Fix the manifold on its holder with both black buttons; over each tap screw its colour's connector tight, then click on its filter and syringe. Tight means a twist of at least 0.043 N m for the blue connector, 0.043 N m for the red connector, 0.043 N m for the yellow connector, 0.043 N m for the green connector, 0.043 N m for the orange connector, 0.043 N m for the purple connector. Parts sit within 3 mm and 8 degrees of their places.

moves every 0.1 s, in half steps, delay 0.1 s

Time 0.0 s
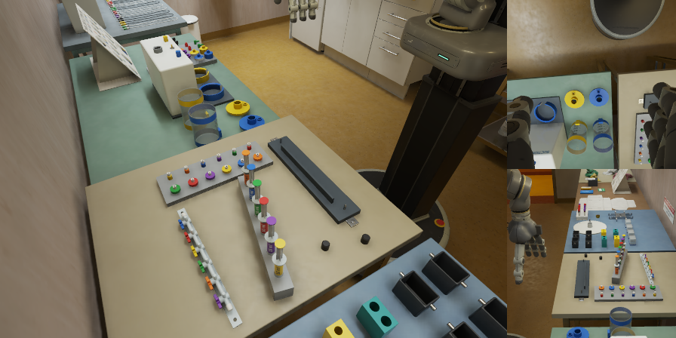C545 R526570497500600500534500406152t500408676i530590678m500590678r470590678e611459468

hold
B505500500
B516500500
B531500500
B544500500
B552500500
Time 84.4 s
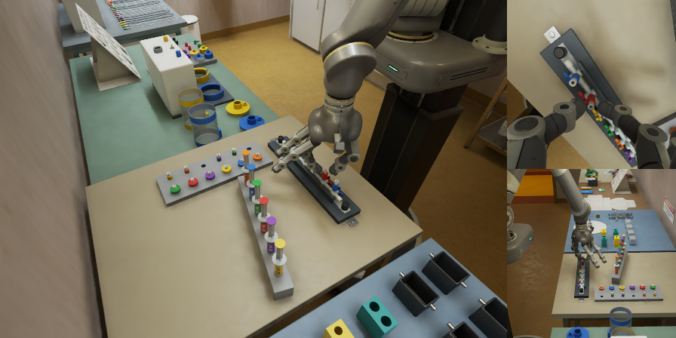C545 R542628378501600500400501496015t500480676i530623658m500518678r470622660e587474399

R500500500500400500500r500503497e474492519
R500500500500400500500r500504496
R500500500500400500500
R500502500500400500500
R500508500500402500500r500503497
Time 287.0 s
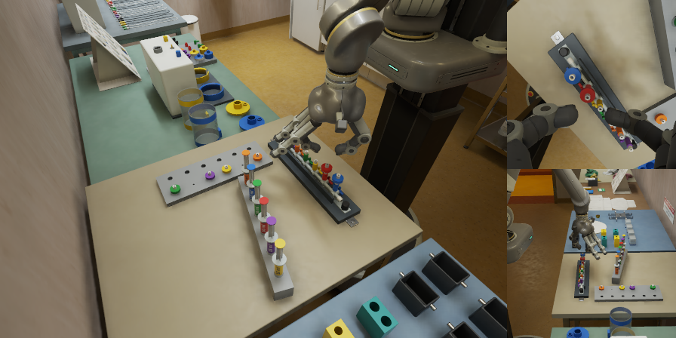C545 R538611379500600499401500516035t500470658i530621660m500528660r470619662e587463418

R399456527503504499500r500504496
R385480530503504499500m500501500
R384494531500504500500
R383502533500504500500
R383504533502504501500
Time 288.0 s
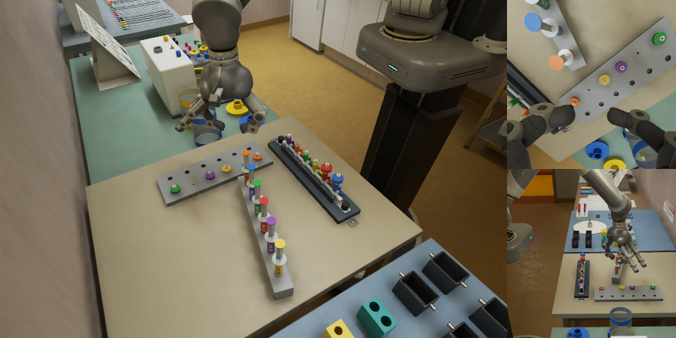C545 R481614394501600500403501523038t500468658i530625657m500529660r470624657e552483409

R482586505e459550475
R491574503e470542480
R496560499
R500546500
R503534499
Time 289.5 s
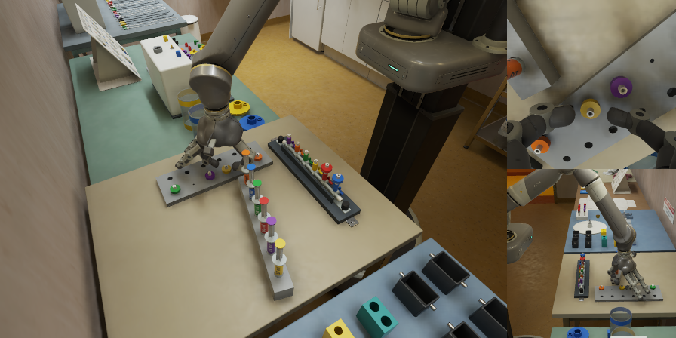C545 R477644395500600500403500525038t500468658i530625657m500529660r470624657e539499404

R500514500
R499506502
hold
hold
hold
Rt500505500m500495500
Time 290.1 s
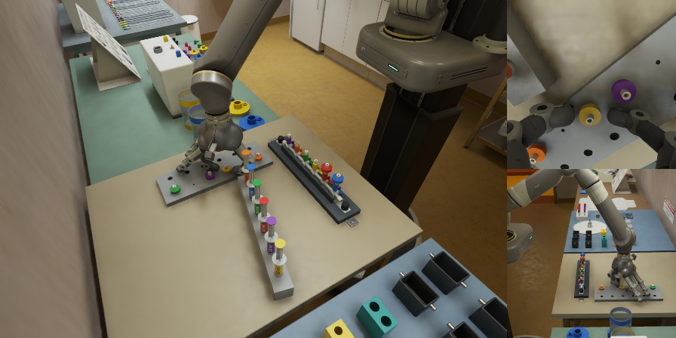C545 R476646395500600500403500525038t500468658i530625657m500529660r470624657e538500403

hold
Rm500495500
Rt500503500m500495500
Rt500503500m500495500
Rt500503500m500495500
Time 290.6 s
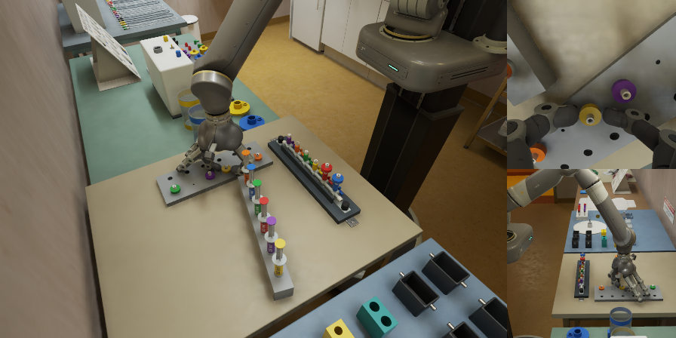C545 R476646395500600500403500525027t500473658i530625657m500523660r470624657e538500404

Rt500504500m500499500
Rt500501499i500499501m500497498r500499501
Rt500503498i500495505m500493496r500494505
Rt500504497i500493506m500489495r500493506
R500492500i500492507r500492506
R500474500t500506497i500490507m500490496r500492506
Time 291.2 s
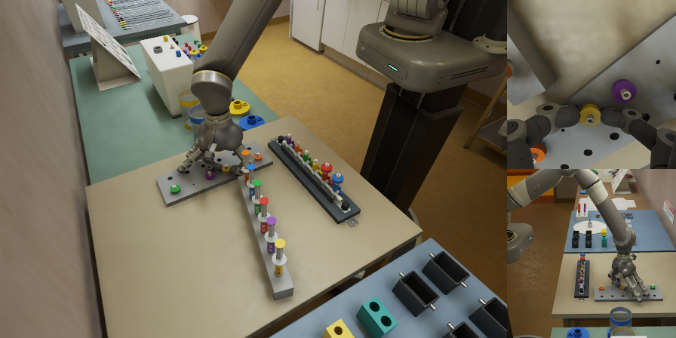C545 R476646395500600500403500525022t500474657i530619662m500520659r470619662e539500404

R504454501i500492506r500492506
R508434498i500494504r500492505
R524422496t500506498i500493504m500490496r500492505
R547412495500498500500i500496503r500492505
R573422491500496500500i500495503r500492505
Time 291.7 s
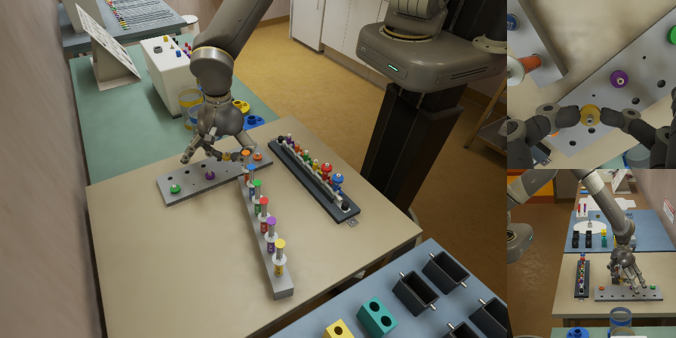C545 R480629394500600500403500524022t500475657i530607671m500519659r470607670e550486407

R600448487501496498500i500496502r500492504
R614474484501494498500i500501499r500493504
R619490482501494498500r500494503
R620500485501494498500
R614504486501494498500
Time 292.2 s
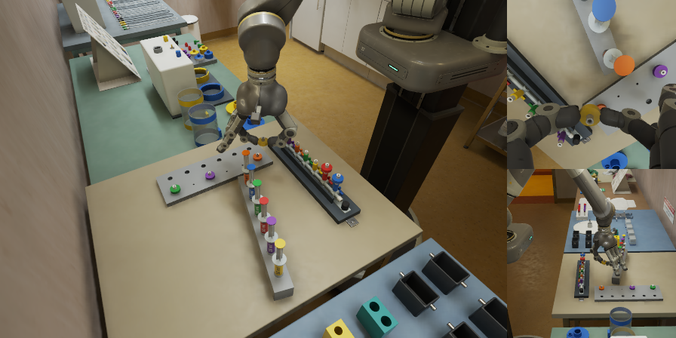C545 R509619390499600499402499520021t500475657i530602674m500519659r470596676e570472411

R601506488501494498500
R588510490
R570518491501498498500
R552526494501498498500
R531528496
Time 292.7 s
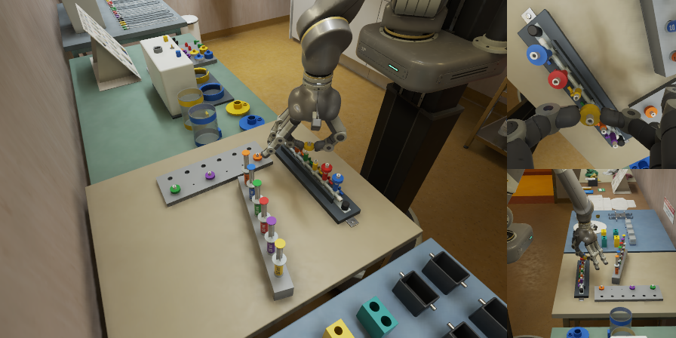C545 R533622387499600500401499516021t500475657i530603673m500519659r470595676e579468411

R513526499
R502518501
R500508500
hold
hold
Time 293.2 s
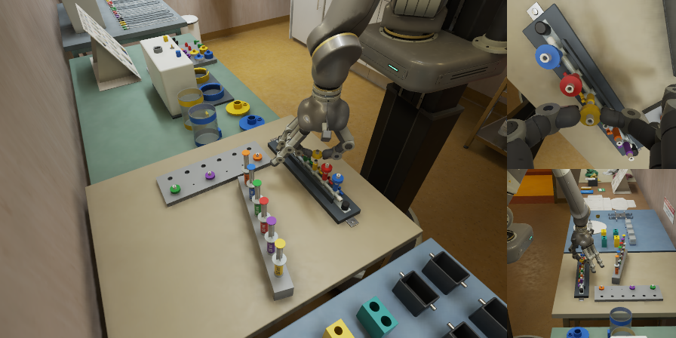C545 R537627387500600500401500516021t500475657i530603673m500519659r470595676e577470408

hold
R497502501498498499500
R497504501
R499506502
R500508500
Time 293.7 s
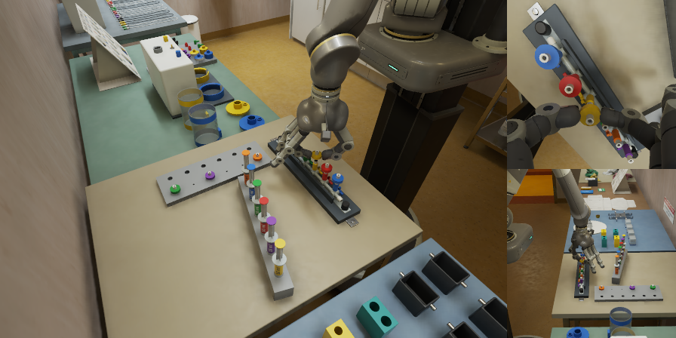C545 R536628387500600500401500515021t500475657i530603673m500519659r470595676e576471408

R500510500
R500510500
R500508500
hold
hold
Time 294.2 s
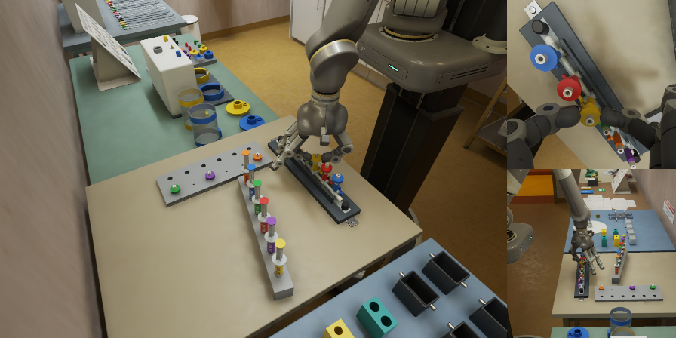C545 R537630387500600500401500515021t500475657i530603673m500519659r470595676e574472407

Rt500505498i500504498m500492497
Rt500502499i500501499m500497499
Rt500499500i500499500m500501500
Rt500498500i500499501m500502500
Rt500496500i500496502m500503500
Rt500495500m500504500
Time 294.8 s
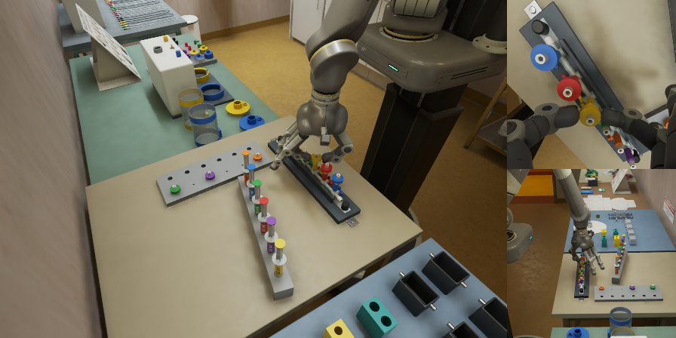C545 R537630387500600500401500515025t500473657i530604673m500521660r470595676e574472407

Rt500495500i500511493m500506500r500514492
Rt500498500i500516489m500505500r500517491
Rt500500501i500515490r500517490
Ri500511491r500516489
R499498502i500509492r500512491
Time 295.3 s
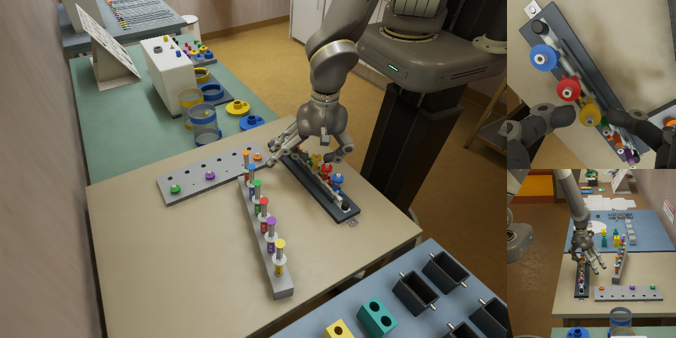C545 R536630387500600500401500515035t500469658i530619662m500528660r470615665e574472407

R502488501r500509492
R502476501i500503497
R503472499r500504496
R503474499i500503497r500505496
R500484500
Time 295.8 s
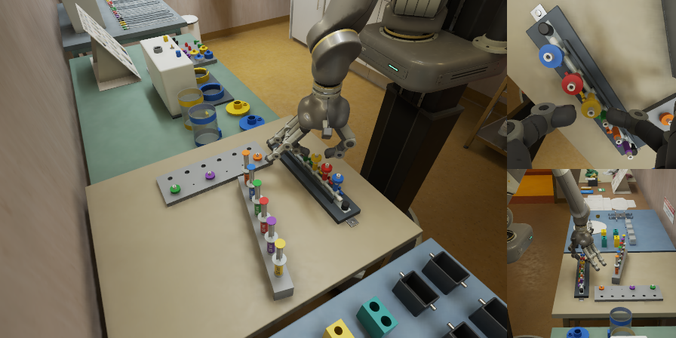C545 R537625387500600499401500515035t500469658i530616664m500528660r470621660e578469410

hold
Ri500506495
hold
Rt500504500i500509492m500496500
R500502500t500512500m500488500
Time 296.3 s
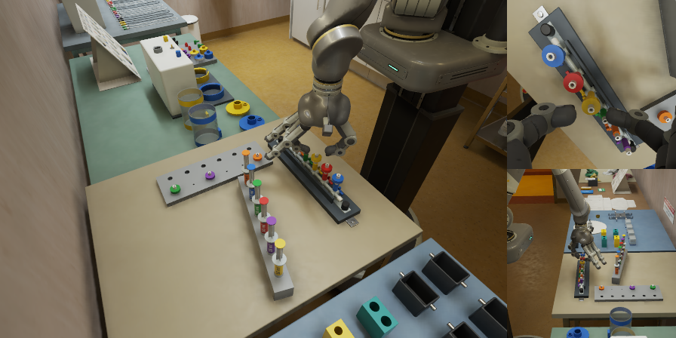C545 R537624387500600500401500515034t500470658i530618663m500527660r470625657e579469410

R500504500t500512500
R500504500t500501499m500498499
R500504500t500504497i500502498m500492496r500497503
Rt500501500i500505496m500497500r500500499
R500502500r500500499
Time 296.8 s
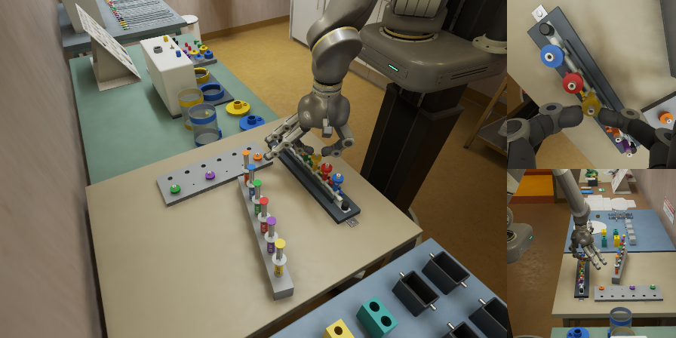C545 R537625387500600500401500515014t500479657i530619662m500516658r470624658e578469410

R500504500t500503501
R500504500t500504498i500502498m500493497r500498502
R500506500t500502500i500502498m500500501r500501500
R500510500i500503497
R499510502m500504502
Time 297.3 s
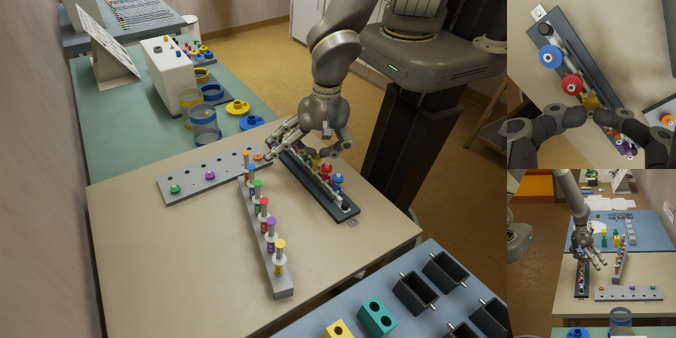C545 R537626387500600500401500515007t500482657i530621660m500513659r470624657e577470409

R499510502
R501512503i500504496
R499516502
R499520502t500500502i500504496m500502502
R499524502t500499502i500503497m500502502
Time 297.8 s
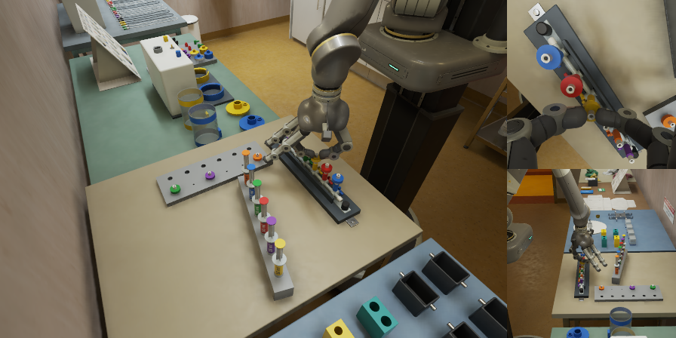C545 R537628387500600499401500515009t500482656i530622660m500515658r470625657e576471408

R499528502t500502501i500501499m500497500r500498502
R499530502t500505500i500498502m500491498r500495505
Rt500509498i500495504m500485495r500492507
R497500501t500513496i500494505m500480491r500492507
R497500501t500512497i500493505m500482493r500492506
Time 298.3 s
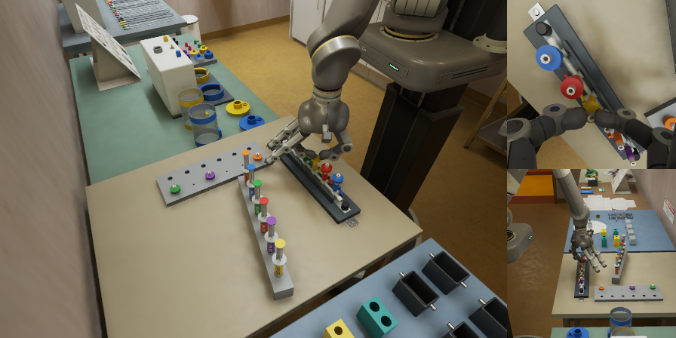C545 R537628387500600499401500515003t500485655i530616664m500511657r470618663e576471408

Rt500511495i500493505m500482490r500492506
Rt500511495i500494504r500493505
Ri500493504r500493504
hold
R501502503t500506497i500499501m500489494r500501500
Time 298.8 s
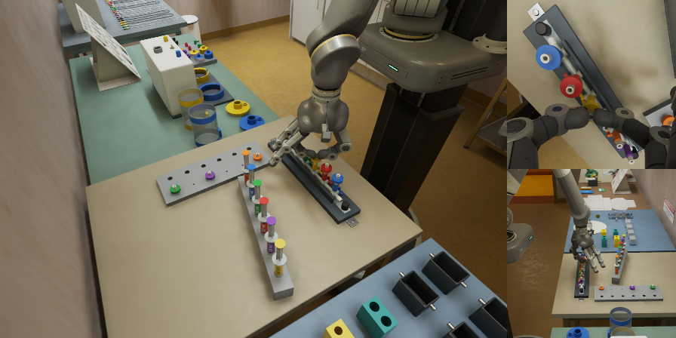C545 R537628387500600500401500515003t500485655i530607671m500512657r470607671e576471408

R501496503500502500500t500501500i500504498m500499500
R502494501t500498500m500501500r500503498
R500494500500502500500t500497500m500503500r500502499
R499488502t500496500i500501499m500504500
R499476502t500492500i500504497m500508500r500504497
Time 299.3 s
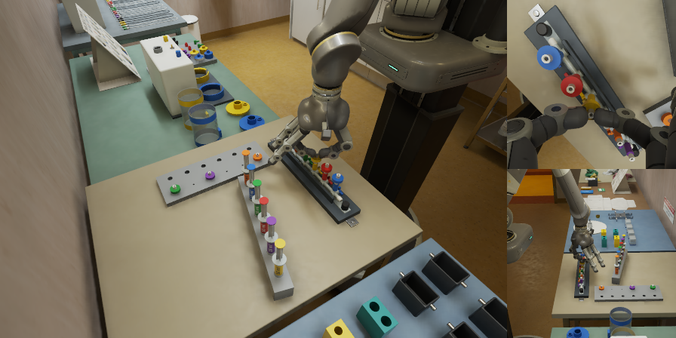C545 R537626387500600500401500516008t500483655i530609669m500514658r470611668e577470409

R497458501t500487502i500509493m500514502r500508494
R491440499t500488502i500511491m500513502r500506496
R473430497i500510492
R448426495i500507494r500506495
R420436491i500504496r500508493
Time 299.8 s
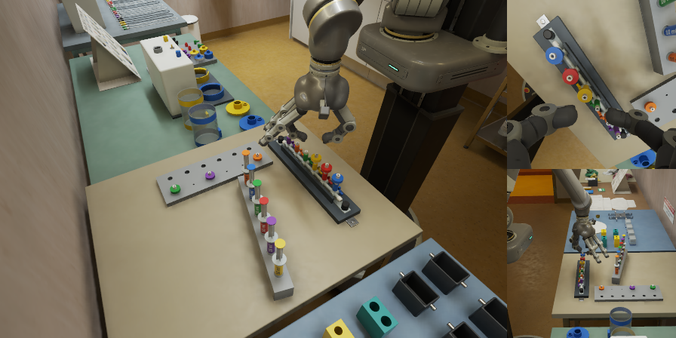C545 R532612386500600499401500516034t500470657i530621660m500528660r470617664e583464417

R398458488i500503498r500507494
R386480488t500499501
R382496487
R381500489
R381500489
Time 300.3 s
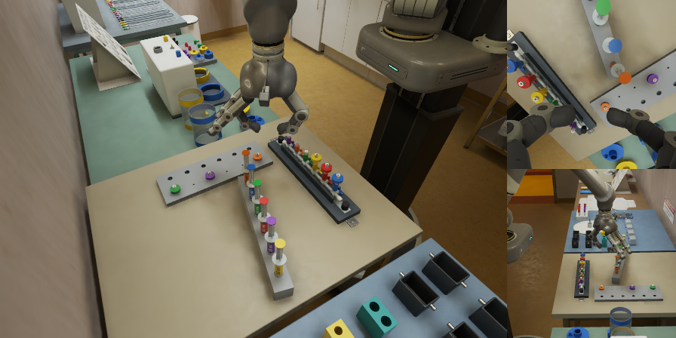C545 R500603383501600500401501516037t500468658i530625657m500529660r470624657e569471412

R382500487
R383502488
R383502488
R382504487
R386516488e428576482
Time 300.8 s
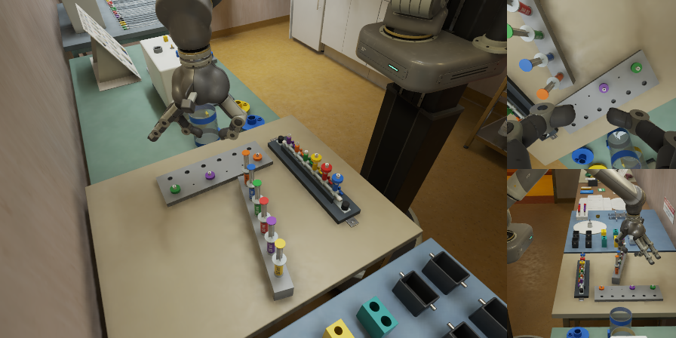C545 R466604380501600500401501516037t500468658i530625657m500529660r470624657e548488406

R397542490
R413566491
R437584494
R462590496
R479584496
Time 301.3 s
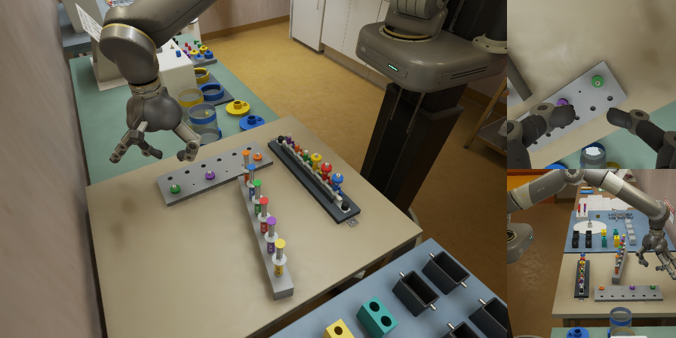C545 R445622378502600500401501516037t500468658i530625657m500529660r470624657e531512403

R488572497
R497560498
R500548500501498503500
R500532500
R498520499
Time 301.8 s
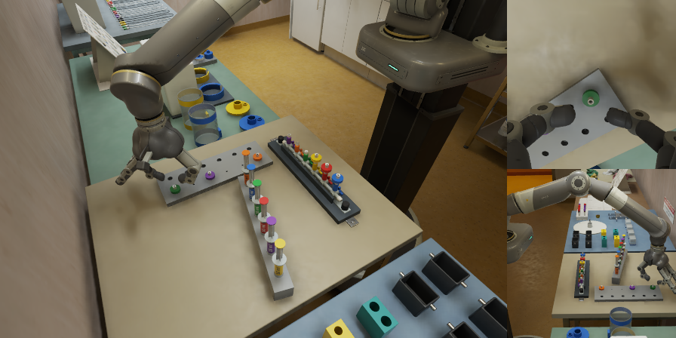C545 R444637377501600501401500515037t500468658i530625657m500529660r470624657e527521402

hold
R502502501
hold
hold
R499510497
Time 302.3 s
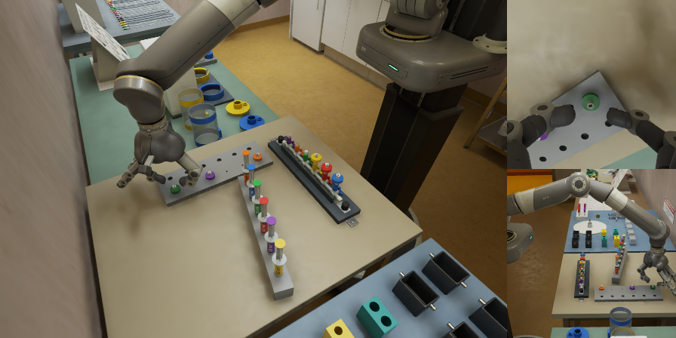C545 R444639377500600500401500515037t500468658i530625657m500529660r470624657e527522402

R499522497498502499500
R499528497
R498526499
R500522500
R500516500
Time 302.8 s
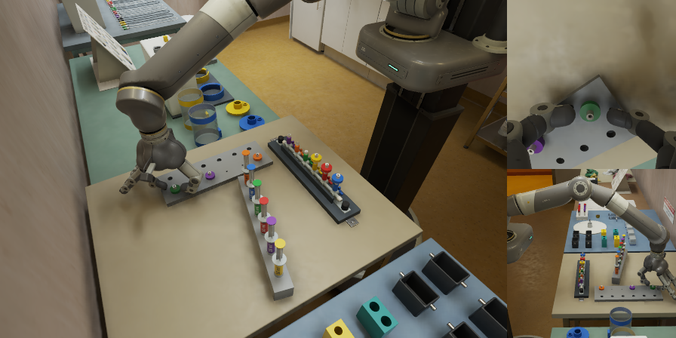C545 R443645377501600500401501516037t500468658i530625657m500529660r470624657e525527402

hold
hold
Rt500505500m500496501
Rt500506500
Rm500495500
Rt500504500m500495500
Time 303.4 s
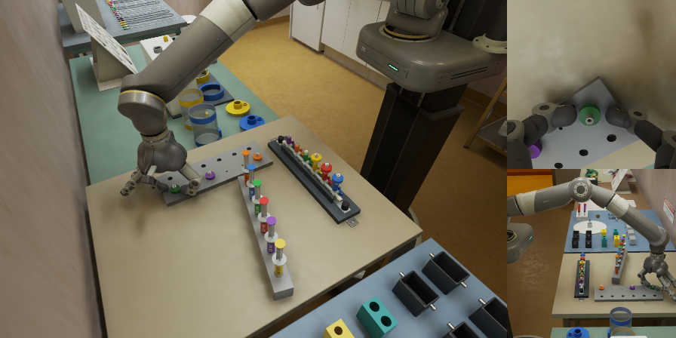C545 R443646377500600500401500516032t500471658i530625657m500526660r470624657e525528402

Rm500495500
Rt500502500m500495500
Rt500498500m500499500
Rt500501498i500498502m500496498r500498501
Rt500504497i500494505m500493496r500494505
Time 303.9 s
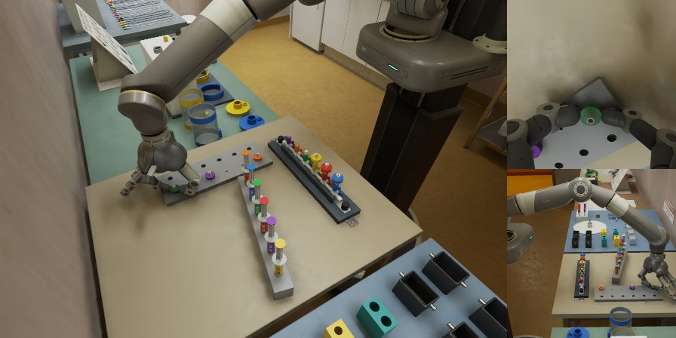C545 R443646377500600500401500516024t500474658i530625657m500521660r470624657e525528402

Rt500506497i500493506m500491495r500493506
R500498500i500493506r500492506
R500482500t500506498i500492506m500490496r500492506
R502464501i500492506r500492506
R504442501t500506498i500492506r500492505
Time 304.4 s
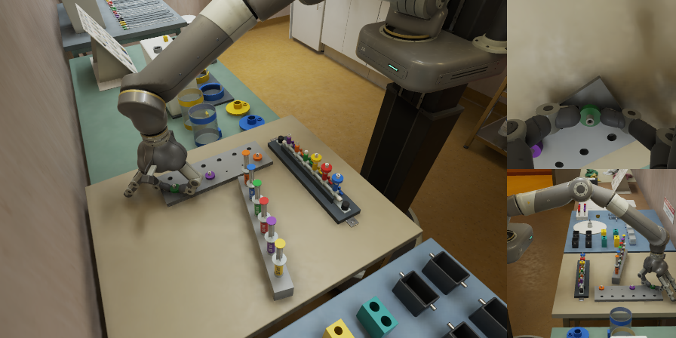C545 R443645377500600500401501516022t500475657i530616664m500520659r470614665e525527402

R508424503i500492505r500492505
R517404504i500495503r500492505
R532396509r500492505
R558402514i500496502r500493504
R583420519
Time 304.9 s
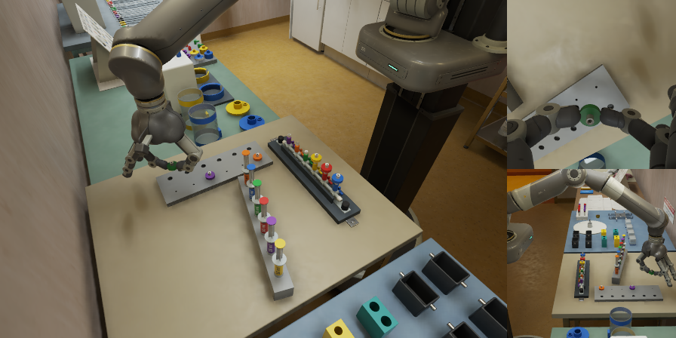C545 R449620378500600499401500516021t500475657i530606671m500520659r470602674e536503404

R603452522503498499500i500495503e579406504
R615480525i500495502r500498501e579420504
R621494527
R623500528
R623500528i500496502
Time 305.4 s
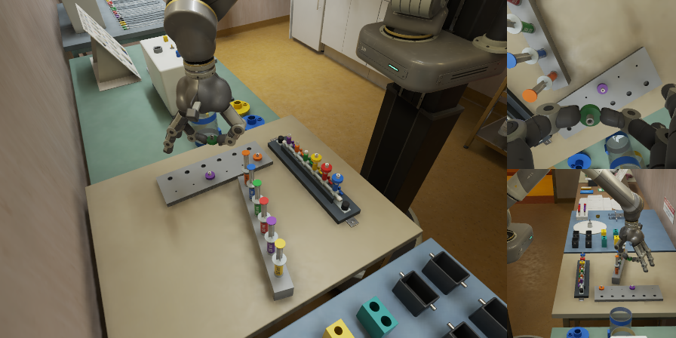C545 R476610384499600500401499515021t500475657i530599675m500520659r470598675e554483406

R621500527
R621502527
R621504527501498498500
R615510525
R604520523
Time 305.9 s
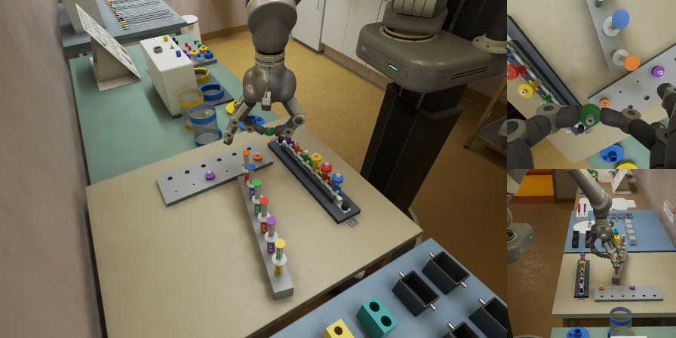C545 R513611392499600500401499514021t500475657i530595676m500519659r470597676e576466417

R585536520
R562548515
R538552508
R518550505
R506540502
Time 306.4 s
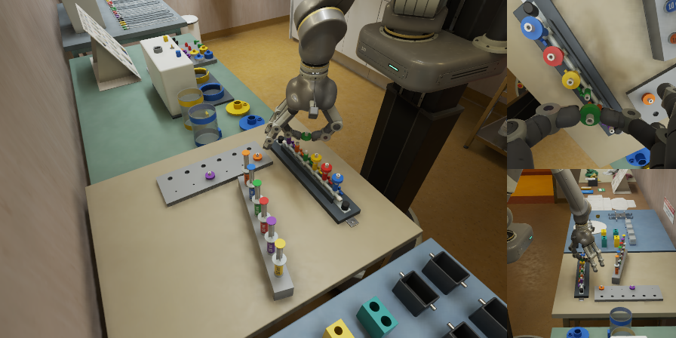C545 R531621396499600500401499514021t500475657i530595677m500520659r470597676e577466416

R502528501
R500512500
R500502500
hold
hold
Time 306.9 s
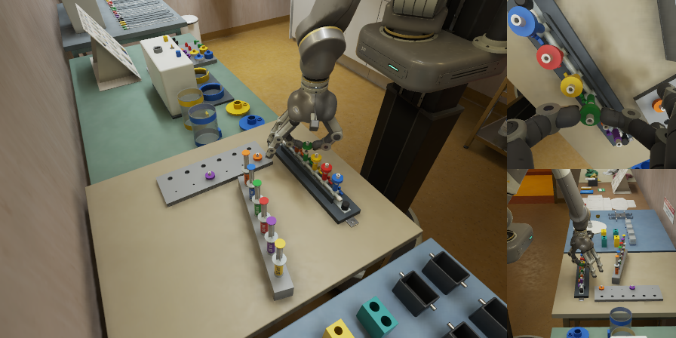C545 R532627396500600500401500514021t500475657i530595677m500520659r470597676e572470412

hold
R499502502499500497500
R498506503499500494500
R499508502
R500510500
R500510500
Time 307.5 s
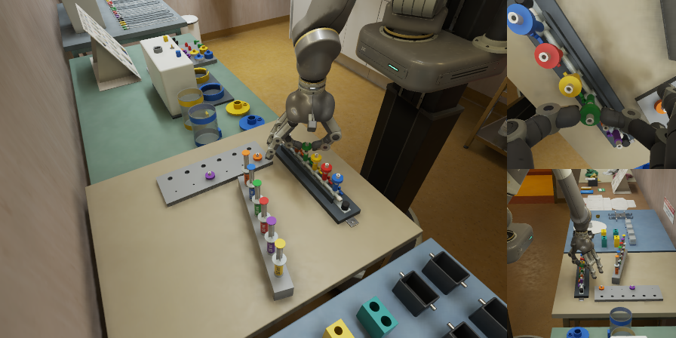C545 R532629396502600500401502514021t500475657i530595677m500520659r470597676e570471412

R500508500
R499504502
hold
hold
R500502500
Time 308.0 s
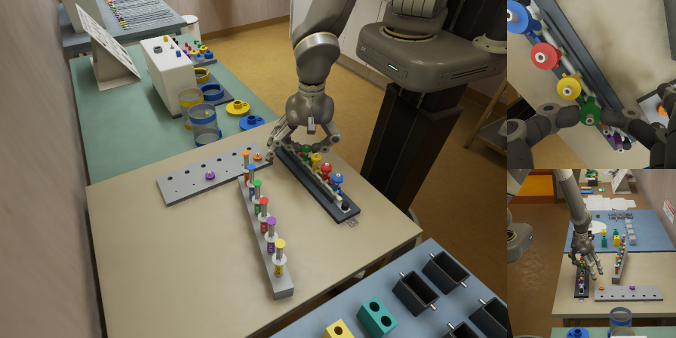C545 R532630396502600500401502514021t500475657i530595677m500520659r470597676e569471412

Rt500505498m500493497
Rt500502499m500497499
Rt500499500m500501500
Rt500498500m500502500
Rt500496500m500503500
R500500500t500495500m500504500
Rt500495500i500515492m500506500r500513492
Rt500498501i500520488r500516490
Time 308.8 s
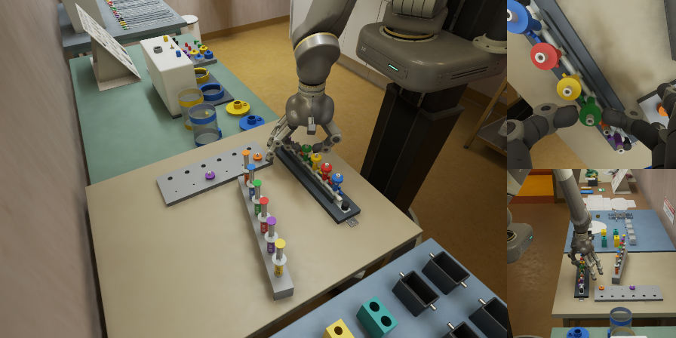C545 R532630396502600500401502514028t500471657i530595677m500523659r470597676e569471412

Ri500521487m500503501r500516490
Ri500516489r500515489
R500498500i500511492r500512491
R500488500i500506495r500509493
R502478501501500503500i500503497
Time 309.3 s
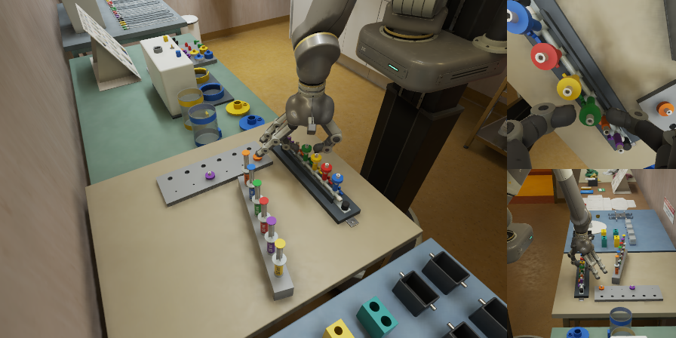C545 R532630396502600500401502514035t500469658i530622660m500528660r470622659e570471412

R503472499i500502498
R503474499
R500486500i500503497
R499496502500500500500
hold
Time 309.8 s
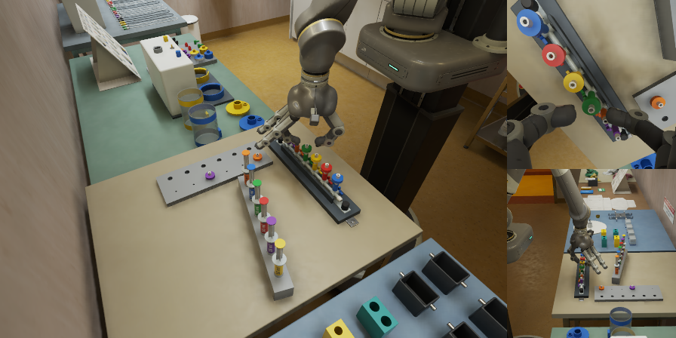C545 R532624396501600500401501514035t500469658i530622659m500528660r470625657e574468414

Ri500504496
Rt500505500i500503497m500496500
R500502500t500512500m500488500
Rt500512500m500488500
R500502500t500500499i500503497m500498499
R500504500t500504497i500500499m500492495r500497502
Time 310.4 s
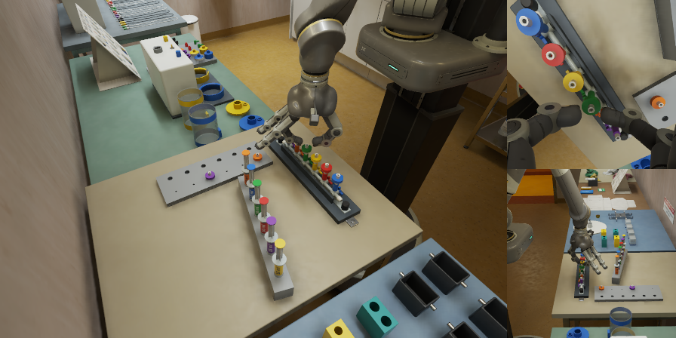C545 R532624396501600500401501514016t500479658i530621660m500518660r470624657e574468414

R500504500t500501500i500503497m500498500r500500499
R500504500r500501499
Rt500503501
R500504500t500505498i500503497m500493497r500498502
R500506500t500502500i500505496m500499500r500500501
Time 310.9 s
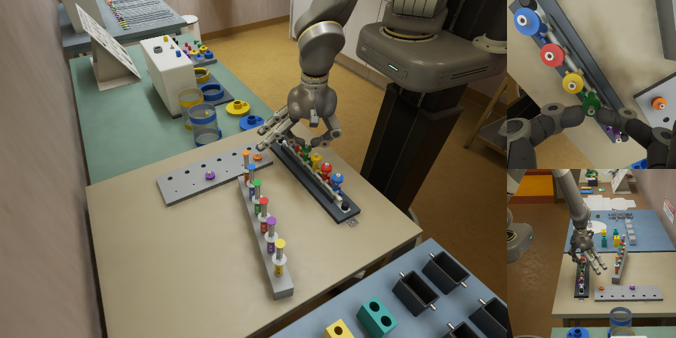C545 R532625396501600500401501514013t500480658i530620661m500516660r470625657e573468414

R500510500t500501500i500503497m500501501
R500512500r500501499
R500510500i500505496
R500512500i500503497r500502498
R500516500m500502501
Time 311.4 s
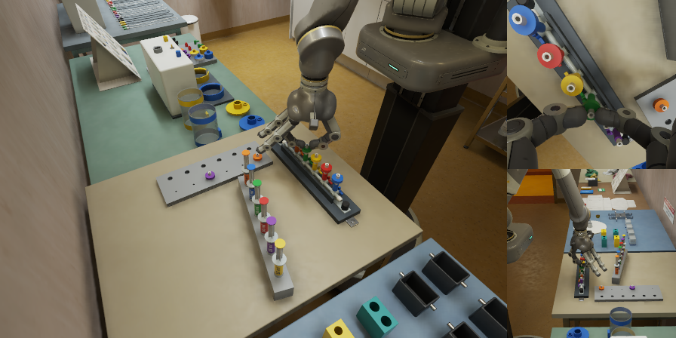C545 R532627396501600500401501514008t500483657i530619662m500514659r470622659e572469413

R500520500i500505496
R500524500i500505495m500499501r500502498
R499526502t500502501i500503497m500495500r500499501
R499528502t500506499i500498501m500489497r500496503
R500528500t500510497i500496503m500483494r500494505
